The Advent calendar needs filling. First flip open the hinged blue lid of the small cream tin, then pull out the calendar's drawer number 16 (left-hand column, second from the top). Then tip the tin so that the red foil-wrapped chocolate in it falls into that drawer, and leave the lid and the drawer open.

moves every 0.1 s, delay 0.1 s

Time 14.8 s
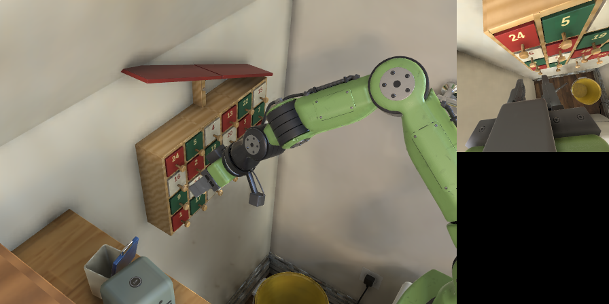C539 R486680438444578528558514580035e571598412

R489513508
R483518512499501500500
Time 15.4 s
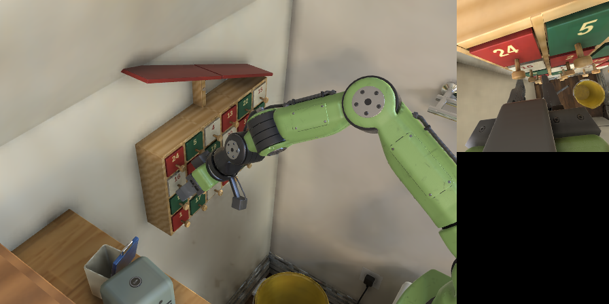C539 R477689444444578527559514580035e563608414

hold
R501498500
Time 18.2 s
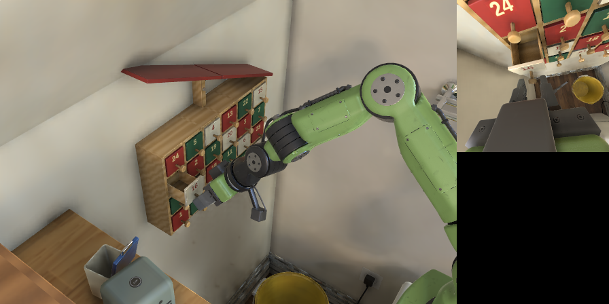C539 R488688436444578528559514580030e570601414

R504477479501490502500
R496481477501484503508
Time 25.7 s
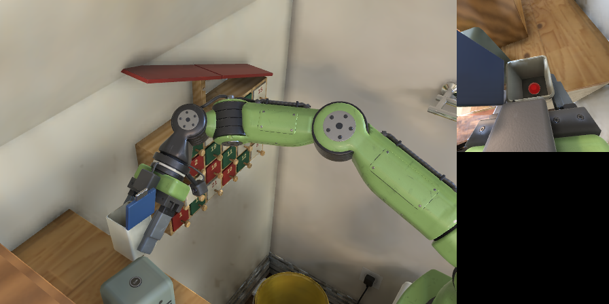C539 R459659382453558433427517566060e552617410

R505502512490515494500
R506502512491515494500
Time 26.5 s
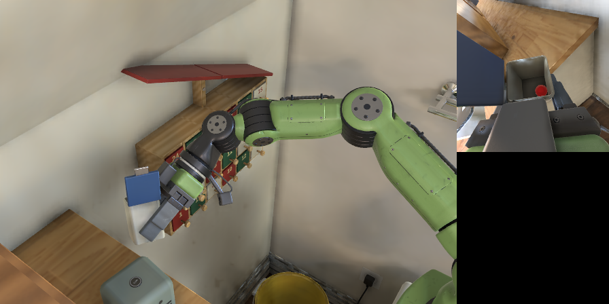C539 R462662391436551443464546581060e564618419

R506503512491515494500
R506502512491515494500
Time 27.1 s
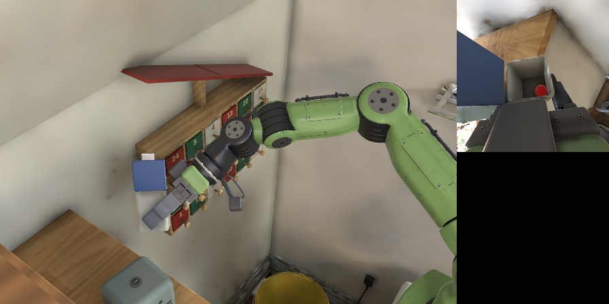C539 R465664399426550455499565576060e571619424

R506503512491515495500
R506503512491515495500
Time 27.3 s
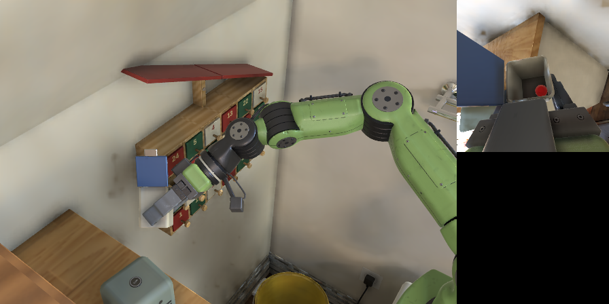C539 R465665402424551460510570571060e574619425

R506503512491515494500
R506503512491515494500
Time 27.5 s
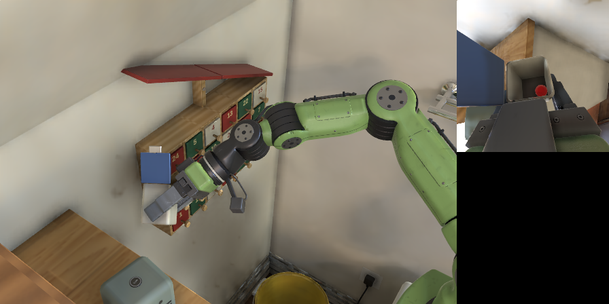C539 R466666405421551465520574564060e576619426

R506503512491515494500
R506504513491515494500e504502502
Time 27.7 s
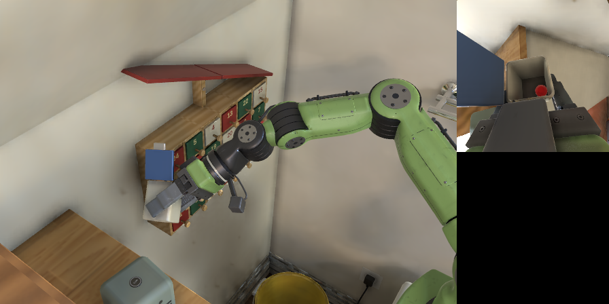C539 R468668408420553472533578554060e577618426

R506504512491515494500
R506504511491514494500
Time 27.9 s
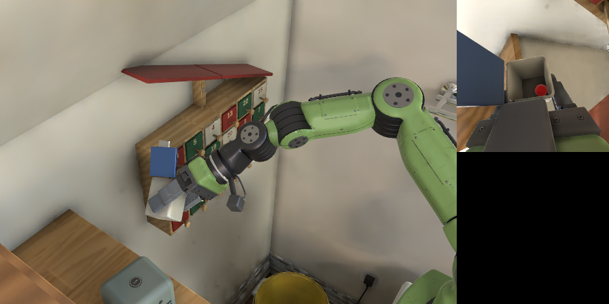C539 R469669411420555477542579544060e578619427

R505501508494511496500
R504500505496507497500
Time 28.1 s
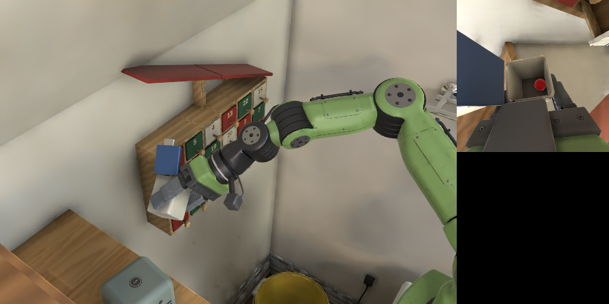C539 R470670413420557481549580535060e579618426

R503500503
R502499501499501500500
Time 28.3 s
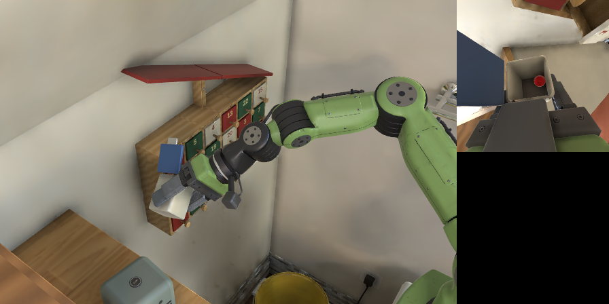C539 R470670414420558484552580531060e579618426

hold
R501498499500500500500
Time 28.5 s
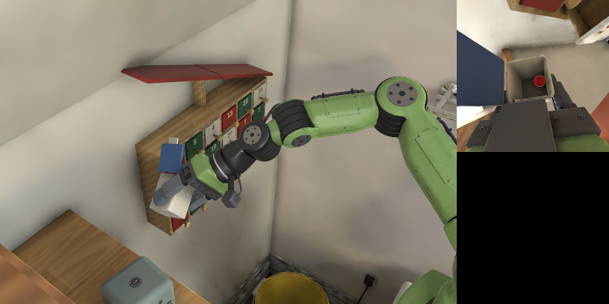C539 R470670414420558484552580530060e579618426

R501498500500500500500
R500499502498502503500
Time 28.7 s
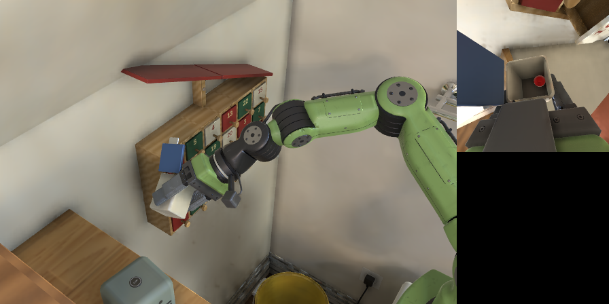C539 R470670414420558484552580530060e579618426

R499500506495504506500
R497501510492507509500
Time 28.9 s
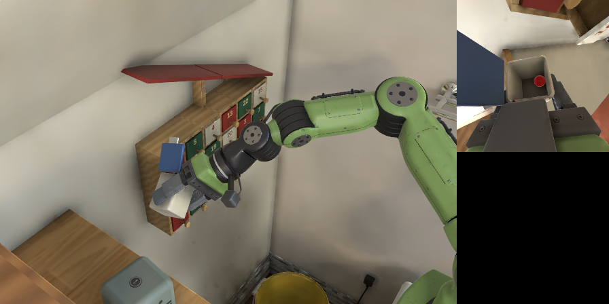C539 R470670415420557484552581529060e579618427

R496501513490508511500
R496501514489509513500
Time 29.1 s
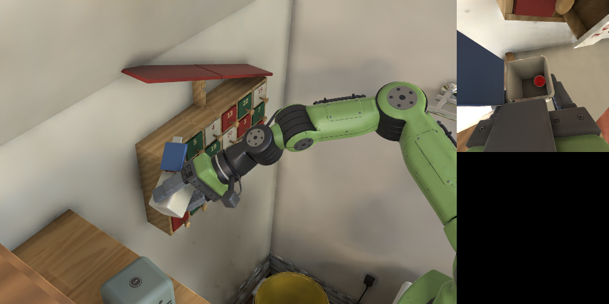C539 R469671417416551485548585522060e581623429

R497500514488509514500
R498499513488508514500
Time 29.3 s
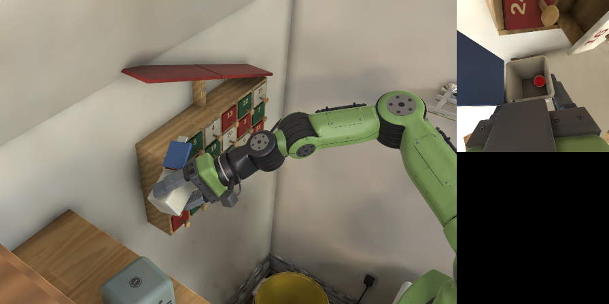C539 R468671420409540487539592509060e585633432

R498498511488507513500
R499496509488506513500
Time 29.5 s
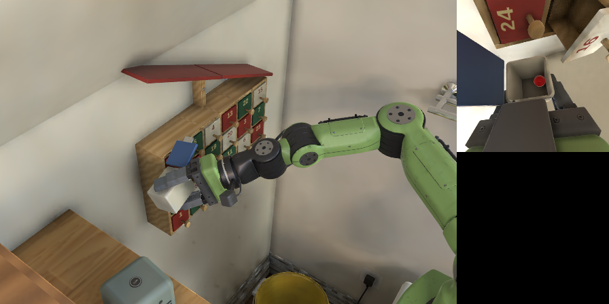C539 R467671423406532488532595501060e586637433

R501494507488505514500e509540501
R502493507488505513500e507540499
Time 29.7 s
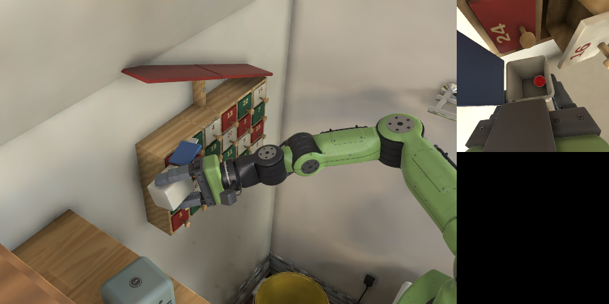C539 R467671425403523490524597491060e587644434

R502492506487504512500e506534497
R502493505488504511500e503526497
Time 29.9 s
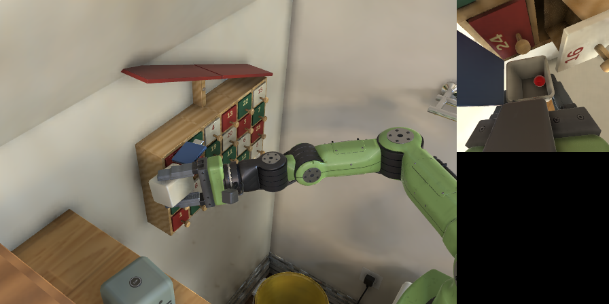C539 R467669427401510493512597479060e590656433

R503492505488504510500e503524496
R503493505488503509500
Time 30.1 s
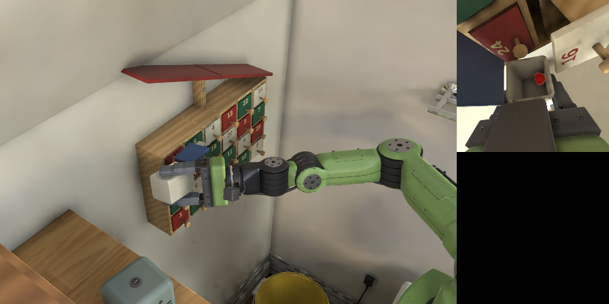C539 R467668428400504494505596473060e590658433

R503490505488503509500e500517496
R503491504488503509500e499511497
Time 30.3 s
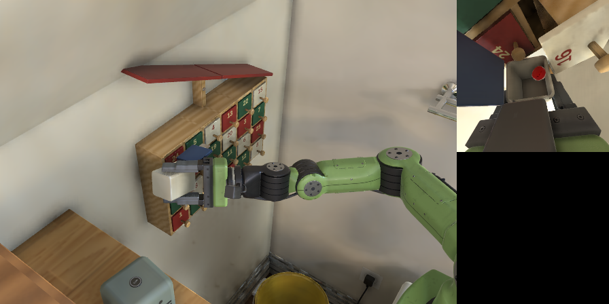C539 R467667429400497497498593464060e591663432

R503489503488503510500e497509497
R503485503488504510500e496507497
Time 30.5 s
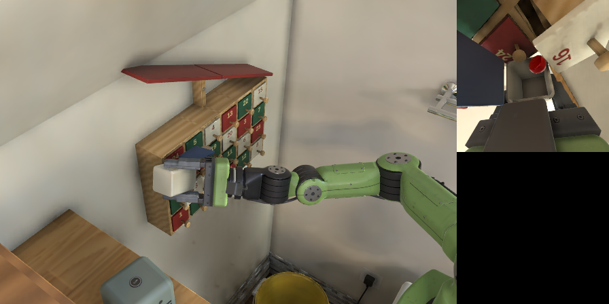C539 R468666430400491500492589456060e591666431

R503485503488504509500e495507497
R503488502490503508500e495504498
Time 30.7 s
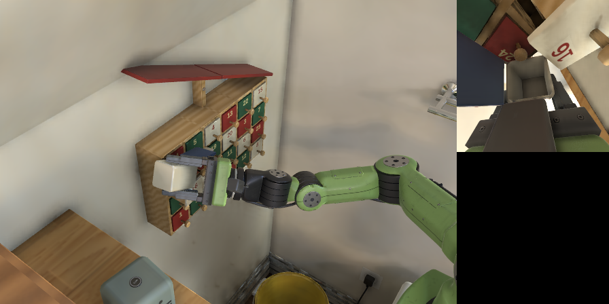C539 R468662431402482505482583446060e590668431

R502491502493502506500e496502499
R502493501
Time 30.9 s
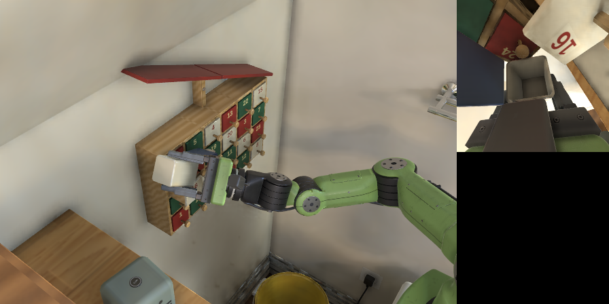C539 R469661432403479507478579442060e590668430

R501497500499500501500
hold
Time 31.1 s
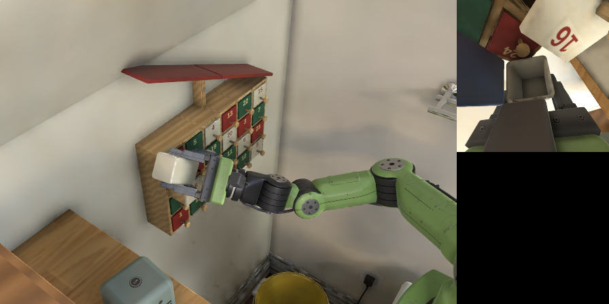C539 R469659432403476509476576440060e589668430

hold
hold
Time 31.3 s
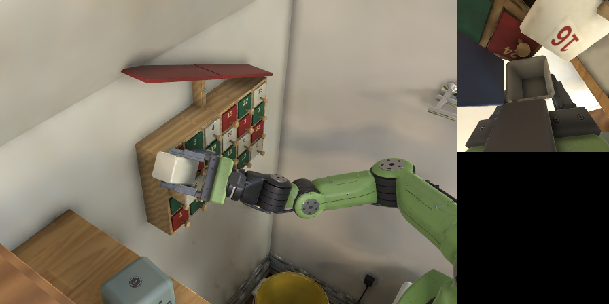C539 R469659432403476509476576440060e589669430

hold
R500498498
hold
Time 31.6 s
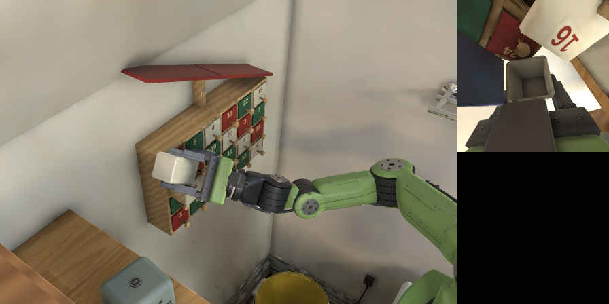C539 R469659432403476509476576440060e589669430

R500499498
hold
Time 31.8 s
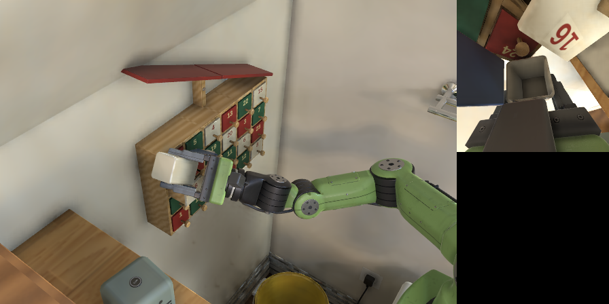C539 R469659432403476509476576440060e589669430

hold
hold
R501498495503498498500
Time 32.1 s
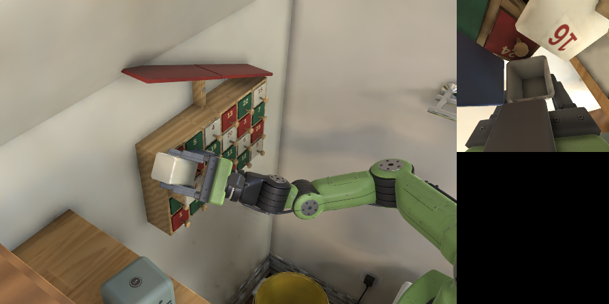C539 R468659432403476509476576440060e589669430

R500498491507497495500
R500499487511495492500
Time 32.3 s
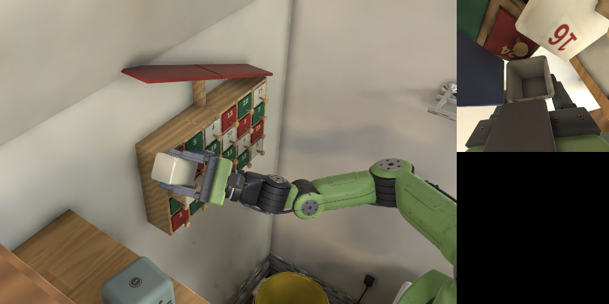C539 R468659431403477507477577441060e589668430

R500499484514493491500
R500499483516492491500
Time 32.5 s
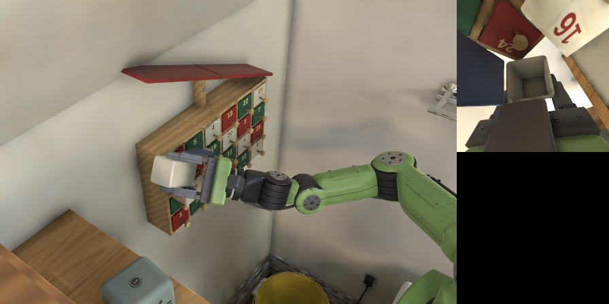C539 R468659428402482503483583446060e590663432

R499499482516492492500
R498498482517491496500
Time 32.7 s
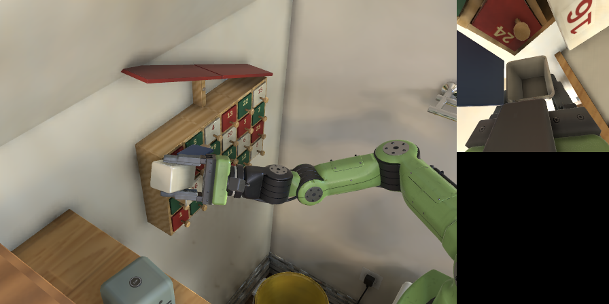C539 R468660424401490494493590458060e590654433

R498497483517491500500
R498496484517490503500
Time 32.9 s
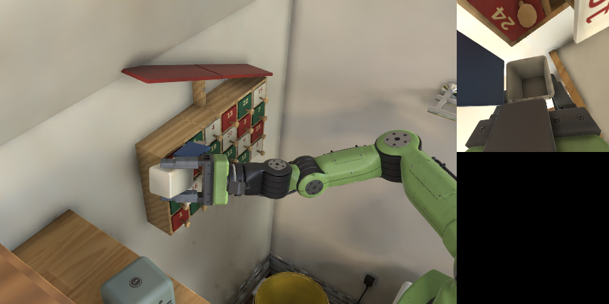C539 R467659421401493488497594466060e589652434

R497495485516490505500
R497496485516490506500
